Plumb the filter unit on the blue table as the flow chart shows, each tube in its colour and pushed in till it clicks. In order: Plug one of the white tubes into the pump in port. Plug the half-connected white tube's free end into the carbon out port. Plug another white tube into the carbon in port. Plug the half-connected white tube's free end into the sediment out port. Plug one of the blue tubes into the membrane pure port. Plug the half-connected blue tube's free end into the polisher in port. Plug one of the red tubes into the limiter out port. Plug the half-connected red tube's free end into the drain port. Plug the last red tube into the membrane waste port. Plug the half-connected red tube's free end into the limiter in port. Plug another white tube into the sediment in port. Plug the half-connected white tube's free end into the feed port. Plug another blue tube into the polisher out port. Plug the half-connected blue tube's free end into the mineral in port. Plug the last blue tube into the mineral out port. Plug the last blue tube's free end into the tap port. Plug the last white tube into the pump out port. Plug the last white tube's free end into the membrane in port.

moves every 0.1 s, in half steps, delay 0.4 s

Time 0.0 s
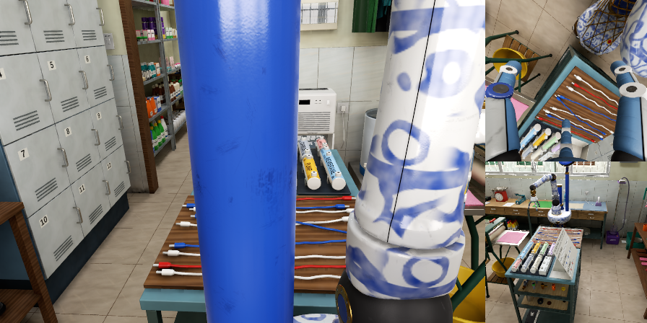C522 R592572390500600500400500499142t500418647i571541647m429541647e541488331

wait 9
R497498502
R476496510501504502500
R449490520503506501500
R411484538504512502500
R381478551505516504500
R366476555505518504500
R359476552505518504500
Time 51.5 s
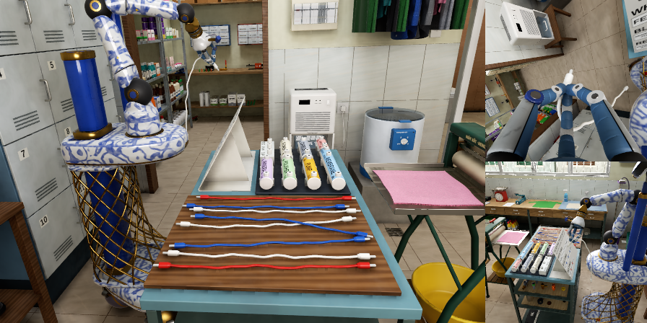C522 R461534649531578555426556462000t500492648i505503647m492506648e362478602

B500505500
B500504500
hold
hold
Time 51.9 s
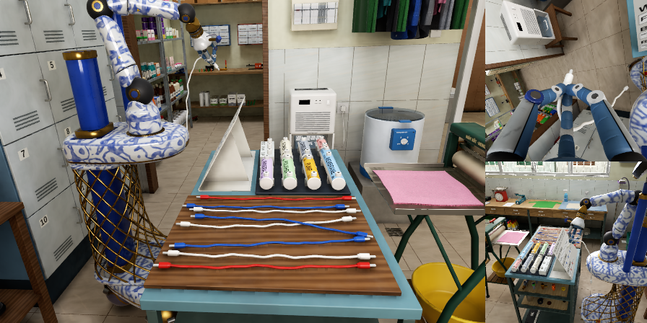C522 R461534653531578555426556462000t500492648i505503647m492506648e362478605

B500501500
B500502500
B500503500
B500504500
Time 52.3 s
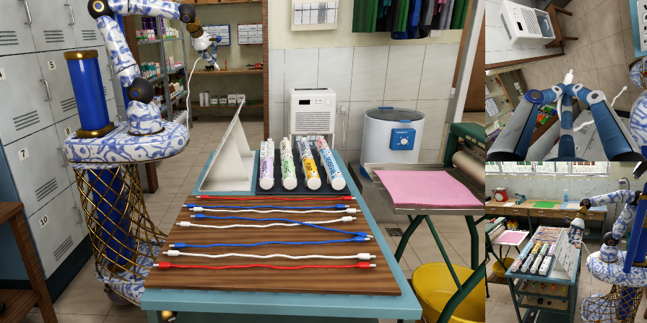C522 R461534655531578555426556462000t500492648i505503647m492506648e362478607

B500505500
B500506500
B500507500
B500509500
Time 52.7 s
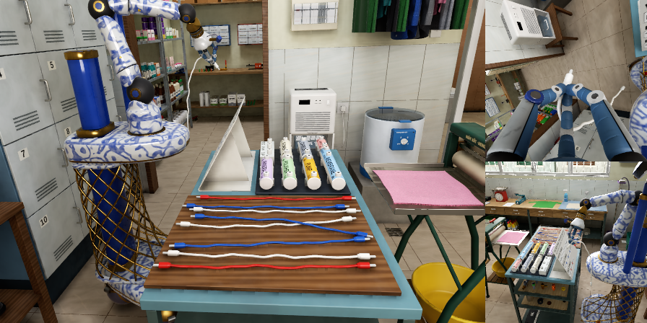C522 R461534655531578555426556462000t500492648i505503647m492506648e362478607

B500509500
B500510500
B500510500
B500511500
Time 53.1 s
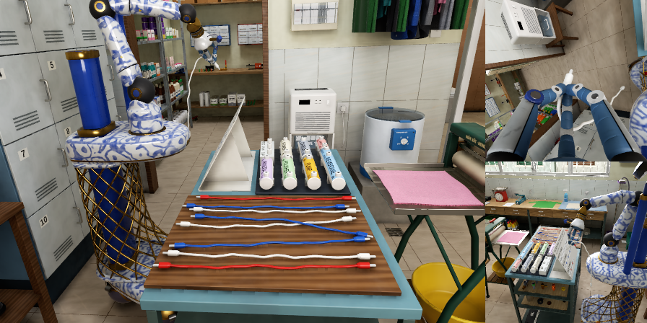C522 R461534658531578555426556462000t500492648i505503647m492506648e362478610

B500511500
B500511500
B500511500
B500511500
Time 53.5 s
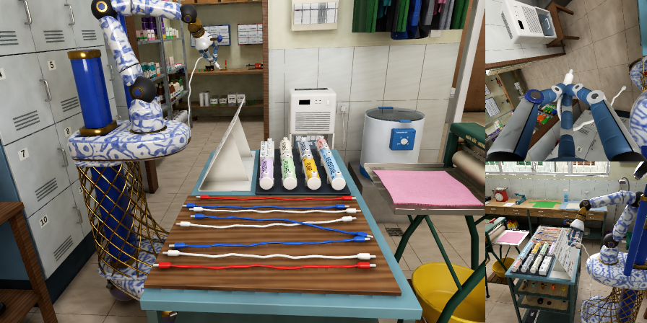C522 R462534662531578555426556462000t500492648i505503647m492506648e363478614

B500510500
B500509500
B500509500
B500509500
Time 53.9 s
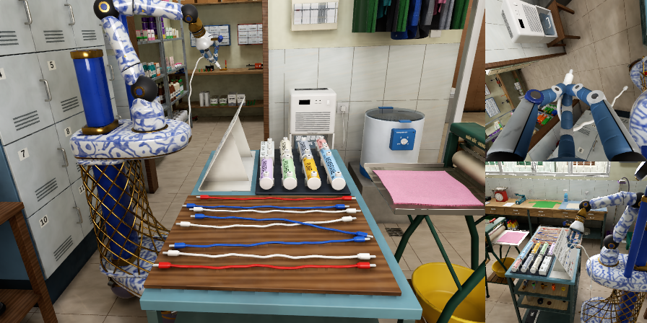C522 R462534666531578555426556462000t500492648i505503647m492506648e363478618

B500507500
B500506500
B500505500
B500504500
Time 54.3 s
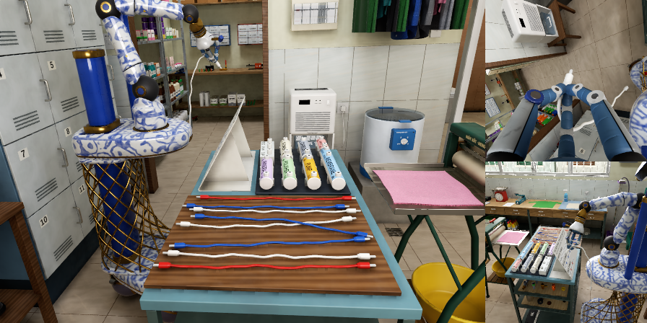C522 R462534670531578555426556462000t500492648i505503647m492506648e363478622

B500503500
hold
hold
B500502500
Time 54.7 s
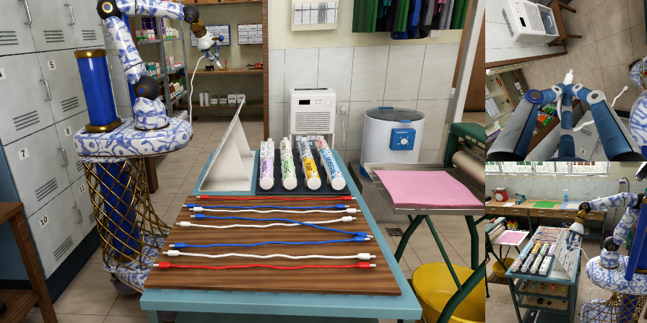C522 R463534673531578555426556462000t500492648i505503647m492506648e363478625

B500505500
B500508500
B500509500
B500511500
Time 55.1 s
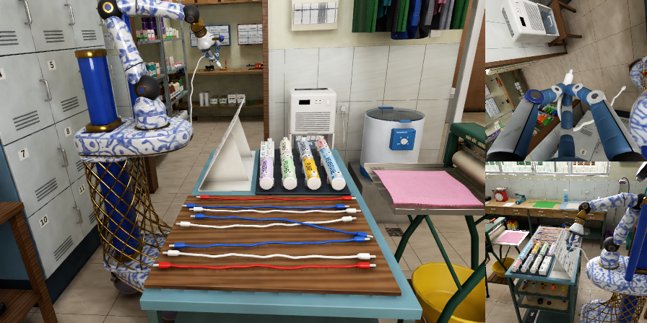C522 R463534674531578555426556462000t500492648i505503647m492506648e363478626

B500513500
B500515500
B500516500
B500516500
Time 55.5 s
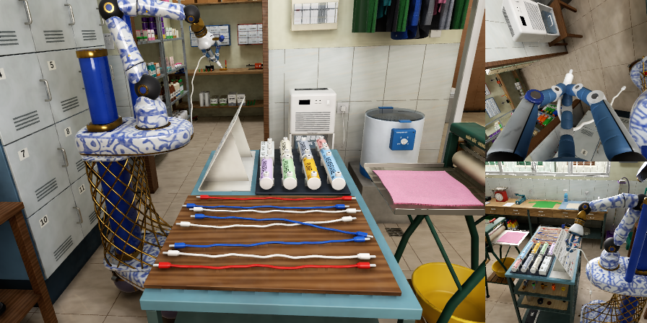C522 R463534677531578555426556462000t500492648i505503647m492506648e364478629

B500517500
B500517500
B500517500
B500516500
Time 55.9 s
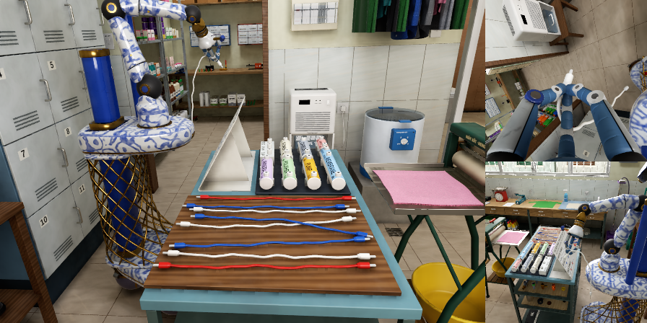C522 R463534682531578555426556462000t500492648i505503647m492506648e364478635

B500516500
B500515500
B500513500
B500511500
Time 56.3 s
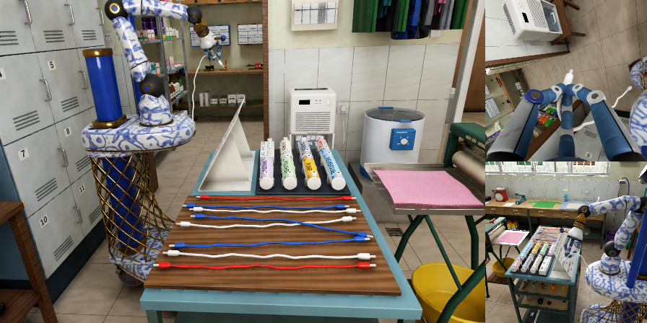C522 R464534690531578555426556462000t500492648i505503647m492506648e365478642

B500509500
B500507500
B500505500
hold
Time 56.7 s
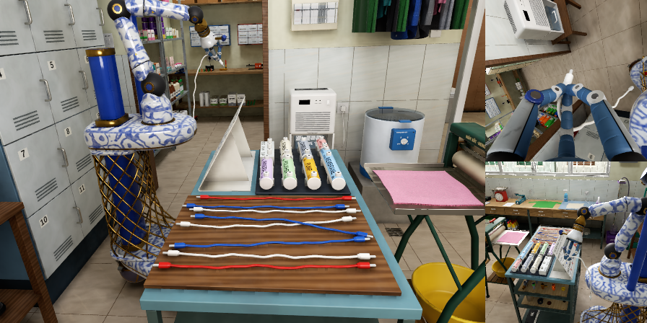C522 R464534696531578555426556462000t500492648i505503647m492506648e365478648

hold
B500501498
B500503495
B500504492
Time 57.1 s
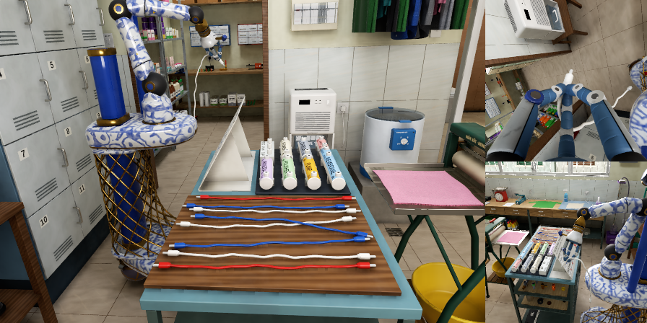C522 R465534699531578555426556462000t500492648i505503647m492506648e365478651

B500505490
B501506489
B501507487
B500507486
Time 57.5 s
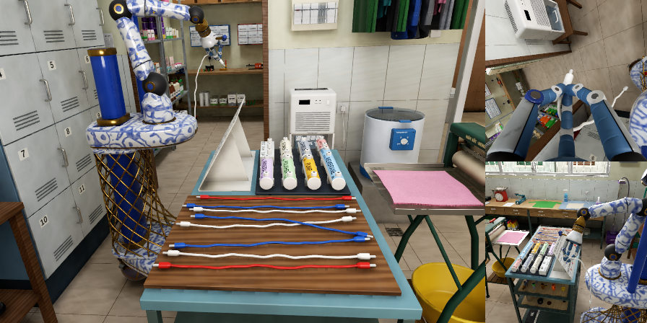C522 R465534699531578555426556463000t500492648i505503647m492506648e365478652

B500508484
B500509483
B500509483
B500509483
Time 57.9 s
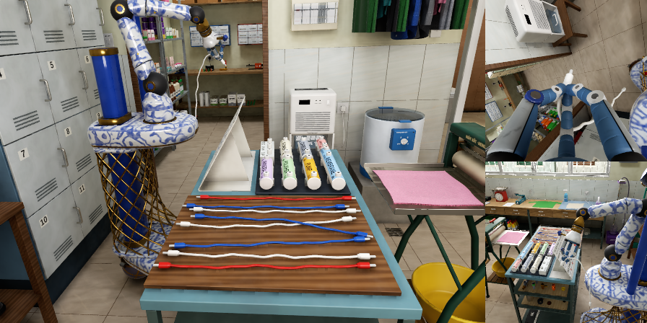C522 R467534699533578554425556465000t500492648i505503647m492506648e366478655

B501510482
B501510482
B500509483
B500508484
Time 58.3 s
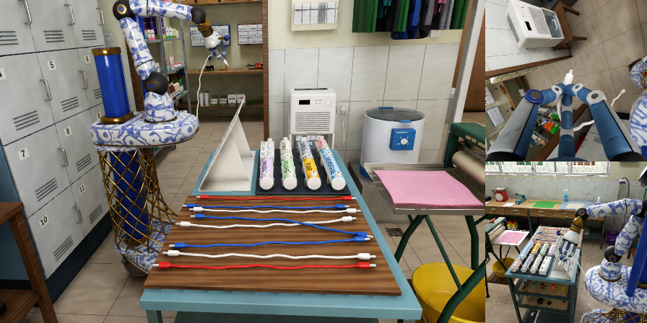C522 R470534698535578552423556469000t500492648i505503647m492506648e367478659

B500508485
B500507487
B500506488
B500505490
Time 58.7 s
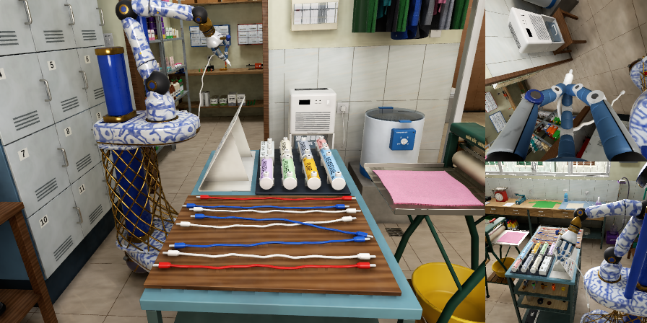C522 R473534697538578550422556472000t500492648i505503647m492506648e368478663

B500504492
B500503495
B500502497
hold
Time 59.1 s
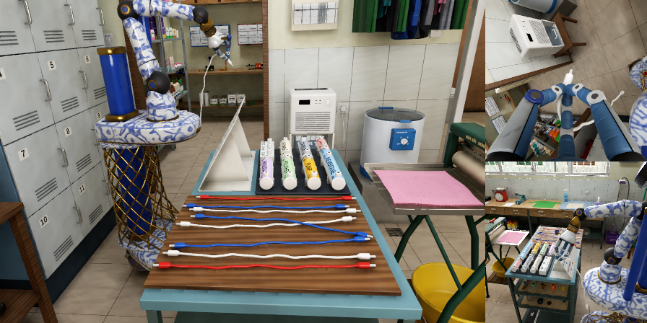C522 R475534696540578548421556476000t500492648i505503647m492506648e369478666

B500501499
B500501498
B500502496
B500502495
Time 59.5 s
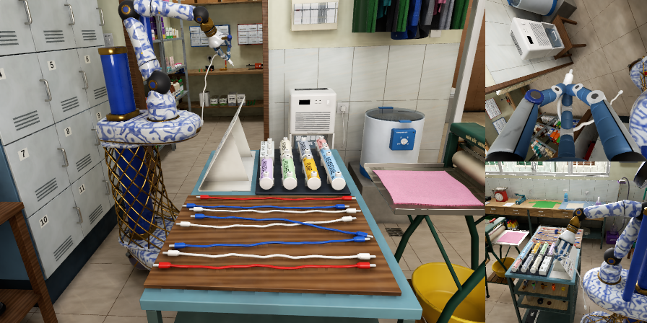C522 R476534696541578548420556477000t500492648i505503647m492506648e370478668

B500503494
B500504493
B500504492
B500505491
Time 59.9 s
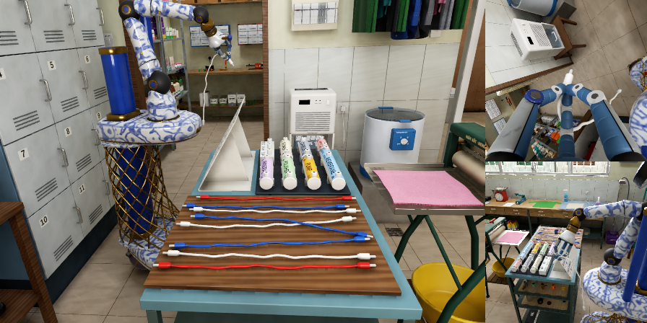C522 R476534696541578548420556478000t500492648i505503647m492506648e370478669

B501506490
B501506488
B500506487
B500507487
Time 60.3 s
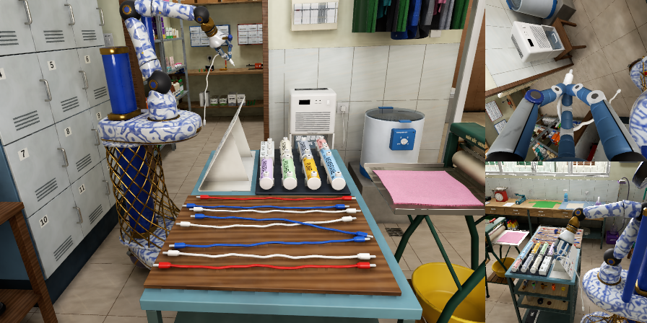C522 R478534695542578547420556479000t500492648i505503647m492506648e370478670

B500508486
B500508485
B500508484
B500509483
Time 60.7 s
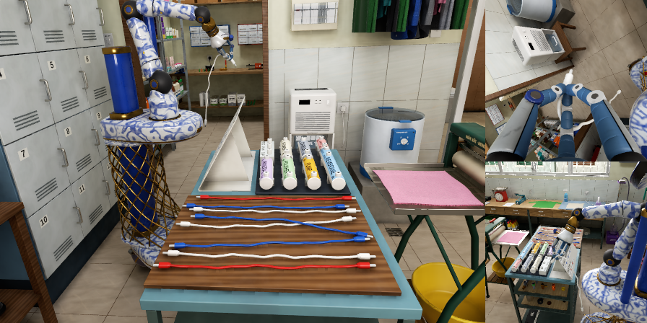C522 R480534694543578545419556482000t500492648i505503647m492506648e372478673

B500509483
B501509483
B501510482
B500510482
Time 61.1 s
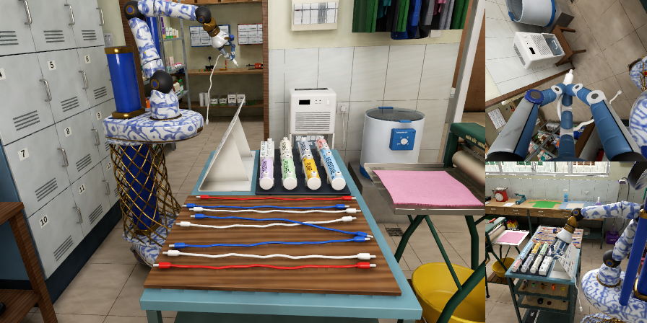C522 R482534693545578544418556485000t500492648i505503647m492507648e373478676

B500510481
B500509481
B500510481
B500510481
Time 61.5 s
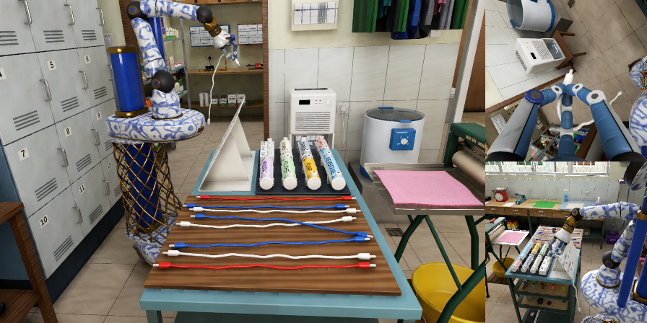C522 R485534692548578541418556490000t500492648i505503647m492507648e375478681

B501510482
B501510482
B500510482
B500509482
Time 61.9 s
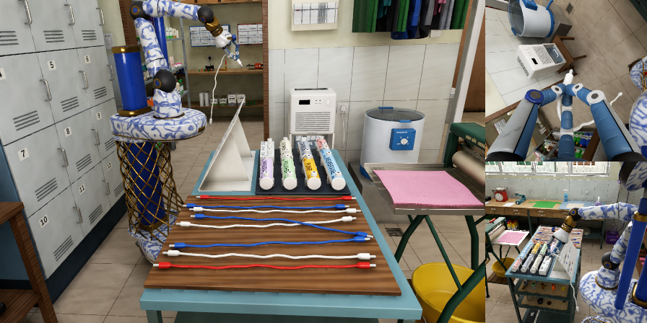C522 R487534690550578538417556494000t500492648i505503647m492507648e377478685

B500509483
B500508484
B500508484
B501508485
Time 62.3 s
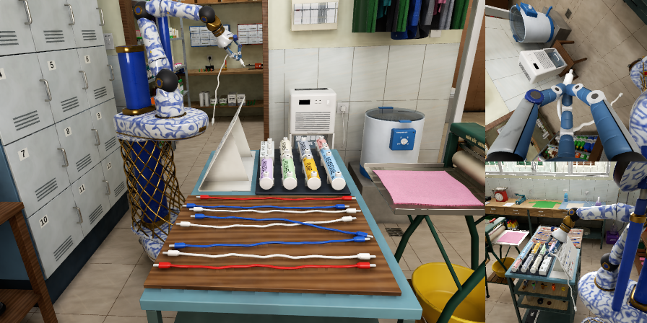C522 R490534688552578536417556499000t500492648i505503647m492507648e380478689

B501508486
B500507487
B500507487
B500506488
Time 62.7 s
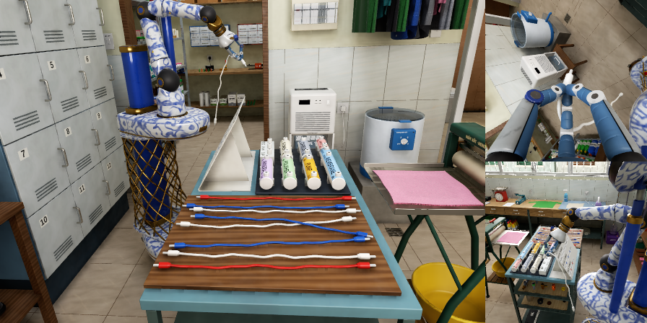C522 R492534686553578533417556503000t500492648i505503647m492507648e382478692

B500505490
B500505491
B500505492
B500504493
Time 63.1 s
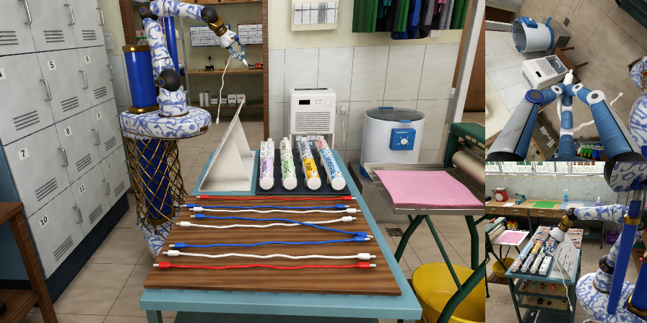C522 R494534685555578531417556506000t500492648i505503647m492507648e385478695

B500503494
B500502495
hold
B500501498
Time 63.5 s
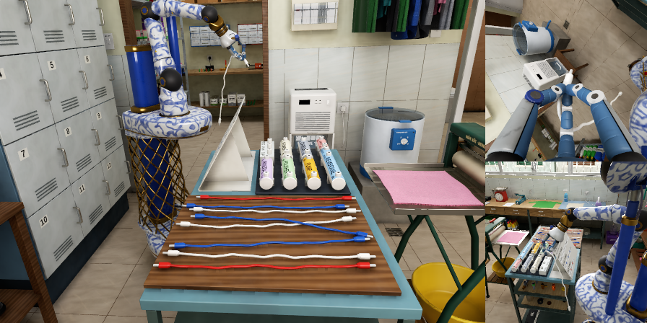C522 R496534684555578529417556508000t500492648i505503647m492507648e386478697

hold
hold
B500501499
B500502497
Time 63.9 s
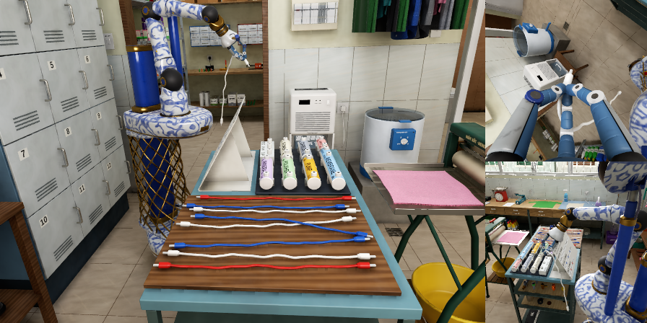C522 R496534683556578529417556509000t500492648i505503647m492507648e387478698

B500502496
B500502495
B500503493
B500504492
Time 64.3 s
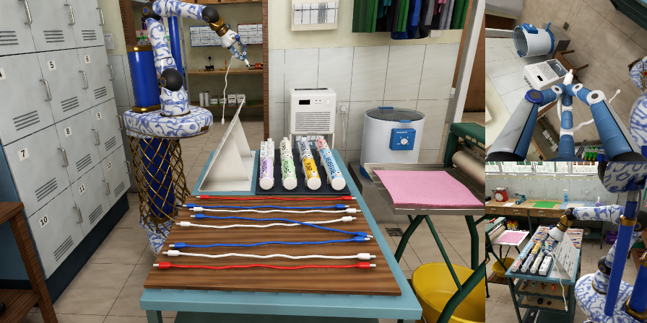C522 R496534683556578529418556510000t500492648i505503647m492507648e387478698

B500505491
B500505491
B500506490
B500506488
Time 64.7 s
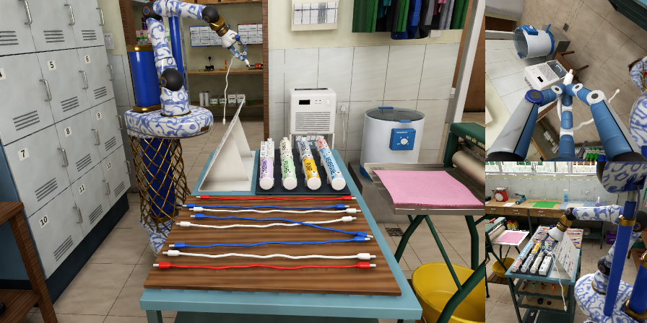C522 R497534682556578528418556511000t500492648i505503647m492507648e388478699

B501507487
B501507487
B500508486
B500508485
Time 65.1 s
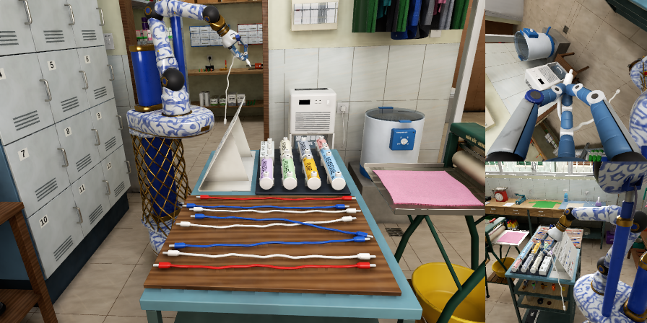C522 R498534681557578526418556513000t500492648i505503647m492507648e390478701

B500508484
B500508484
B500509483
B500509483
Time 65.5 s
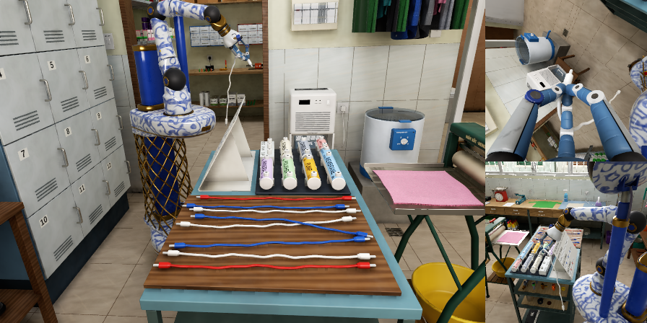C522 R500534679558578524419556516000t500492648i505503647m492507648e393478703

B500510482
B501510482
B501510482
B500509481
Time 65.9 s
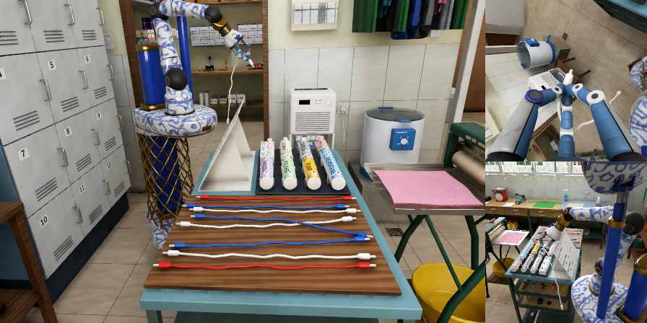C522 R502534677559578521419556520000t500492648i505503647m492507648e396478706

B500510481
B500510481
B500510482
B500510481
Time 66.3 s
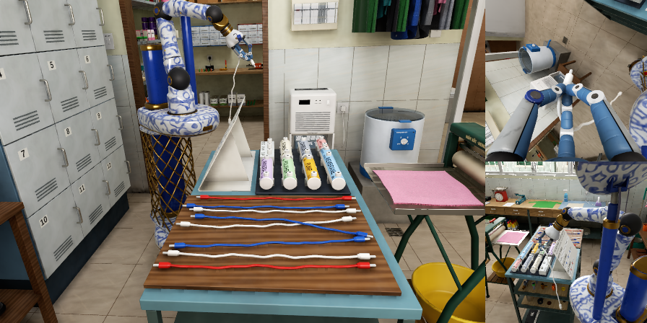C522 R504534675560578518420556524000t500492648i505503647m492507648e399478709

B501510481
B501509482
B500509482
B500509483
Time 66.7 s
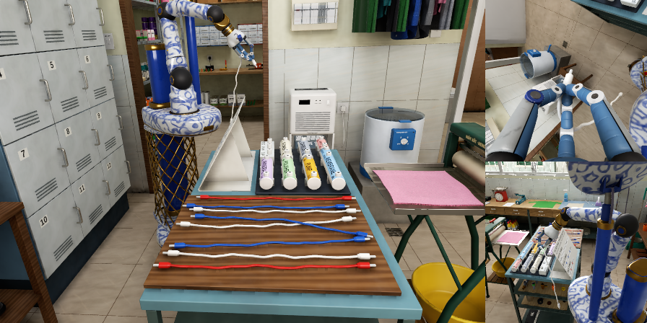C522 R506534672561578515422556529000t500492648i505503647m492507648e403478712

B500509483
B500509483
B500509484
B501508485
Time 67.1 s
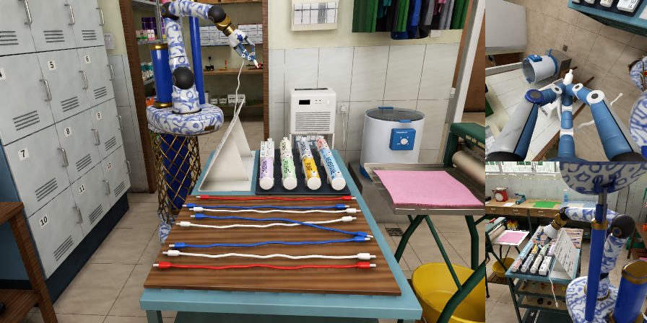C522 R507534669562578511424556533000t500492648i505503647m492507648e407478715

B501507486
B500507487
B500507487
B500507488
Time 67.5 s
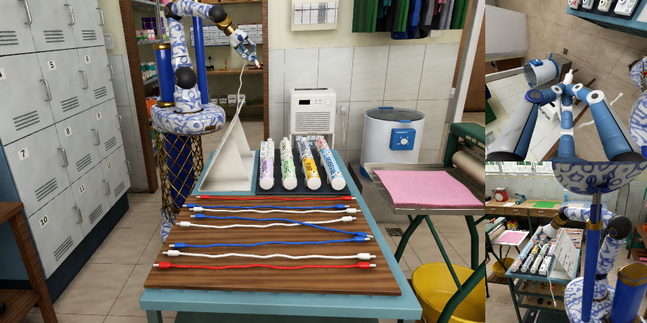C522 R509534666562578508425556537000t500492648i505503647m492507648e411478717

B500506489
B500505490
B500504491
B500504492
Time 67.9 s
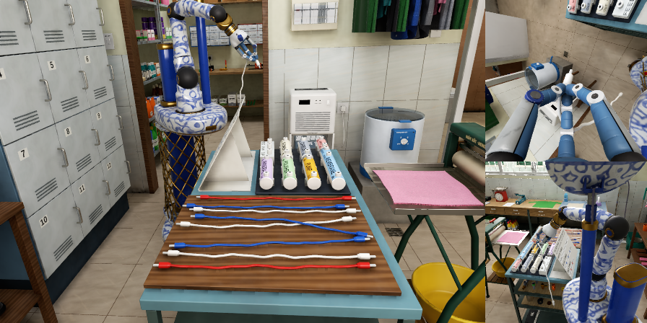C522 R510534664563578506427556540000t500492648i505503647m492507648e414478719

B500504493
B500503494
B500502496
B500502497
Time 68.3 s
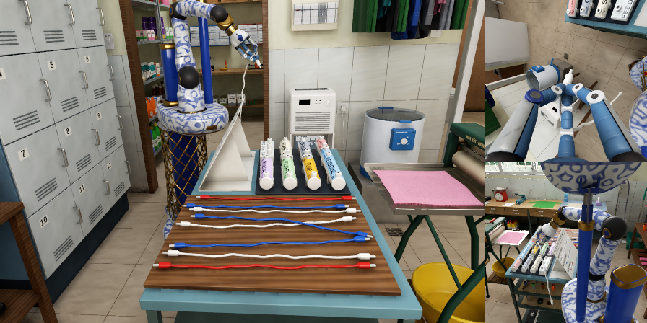C522 R511534662563578504428556542000t500492648i505503647m492507648e417478720

hold
hold
B500500499
B500501498
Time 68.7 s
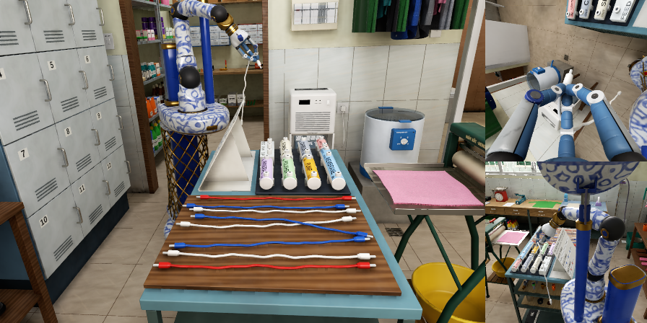C522 R511534661563578503429556543000t500492648i505503647m492507648e418478720

B500502497
B500502496
B500502495
B500503495
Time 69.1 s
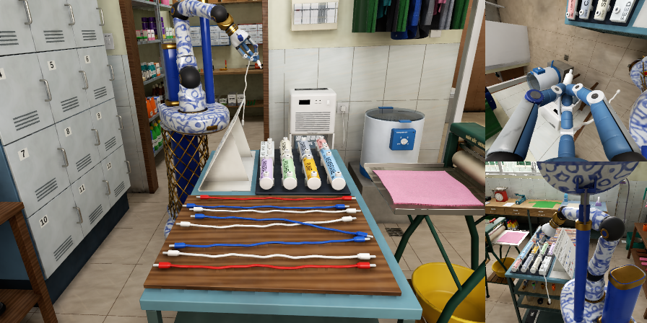C522 R511534661563578503429556543000t500492648i505503647m492507648e418478721

B500504494
B500504492
B500505490
B500505490
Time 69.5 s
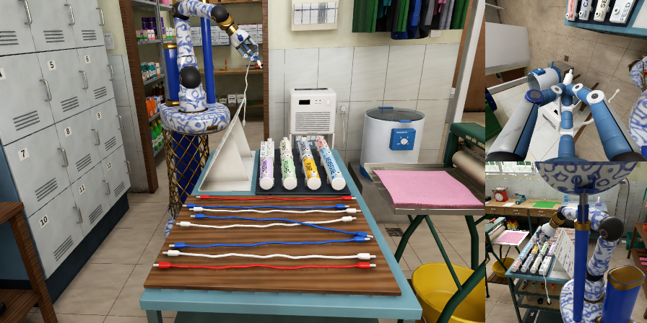C522 R511534660563578502430556544000t500492648i505503647m492507648e419478721

B501506489
B501506488
B500507487
B500507486
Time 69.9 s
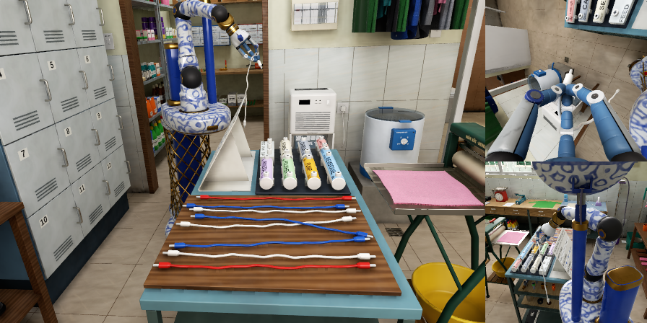C522 R512534659563578500431556546000t500492648i505503647m492507648e421478722

B500508485
B500508485
B500508485
B500509484
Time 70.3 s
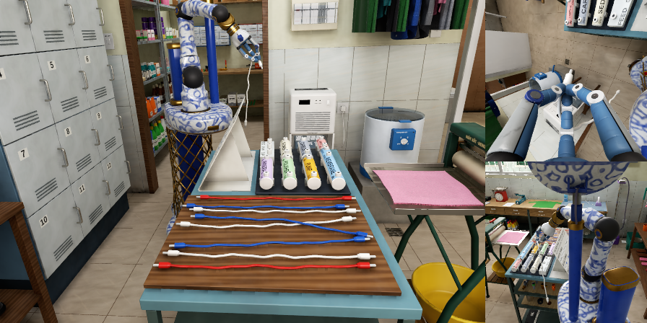C522 R512534657563578498432556548000t500492648i505503647m492507648e424478723

B500509483
B501509483
B501509482
B500510482
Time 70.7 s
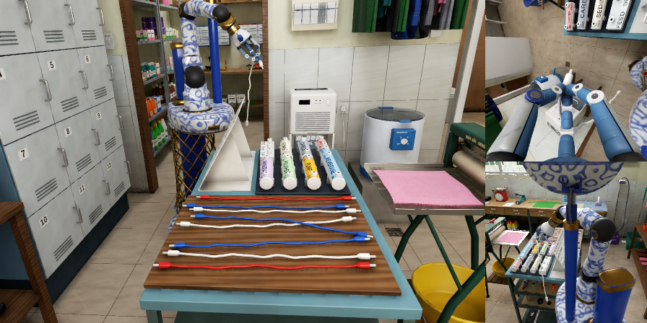C522 R513534655563578496434556550000t500492648i505503647m492507648e428478724

B500510481
B500510481
B500510481
B500510481
